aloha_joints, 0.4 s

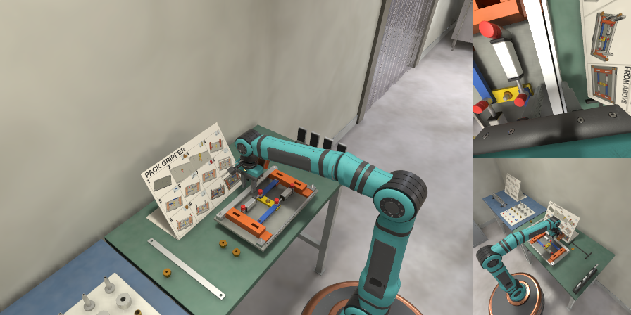R joints 0 -2 103 1 79 89, 638 -1 95, 0 1 -100, 100 1 0, 36. Base. Camera -21 850 1130, 50 -59 -63, -77 -63 -2
[0.006, -0.028, 1.798, 0.014, 1.372, 1.553, 0.33, 0.000, 0.000, 0.000]

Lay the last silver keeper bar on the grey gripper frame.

[-0.134, 0.000, 1.687, 0.011, 1.458, 1.324, 0.33, 0.000, 0.000, 0.000]
